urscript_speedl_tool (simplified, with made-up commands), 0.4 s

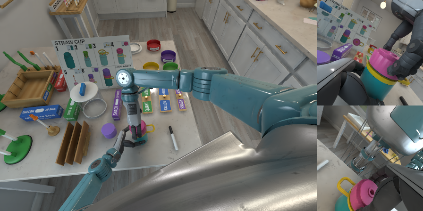R -88 555 273, 0 100 0, 8 0 -100, 69, tips 15 4 124, 22 87 126, 4 88 125. L -89 637 271, 86 36 36, 38 0 -92, 63, tips 15 -10 124, 21 -87 126, 4 -89 125. Base. Camera 1569, 0 82 57, 100 0 0

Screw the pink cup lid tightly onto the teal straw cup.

right: speedl(in_tool([-0.001, 0.001, 0.006, 0.00, 0.00, 1.67]), a=5)
right: rq_move(122)
right: set_thumb([0.005, 0.068, -0.010])
right: set_index([-0.002, -0.045, -0.005])
right: set_middle([0.000, -0.028, -0.004])
left: speedl(in_tool([0.000, 0.000, 0.000, 0.00, 0.00, 0.00]), a=5)
left: rq_move(127)
left: set_thumb([0.000, 0.000, 0.000])
left: set_index([0.000, 0.000, 0.000])
left: set_middle([0.000, 0.000, 0.000])
set_base([0.000, 0.000, 0.000])
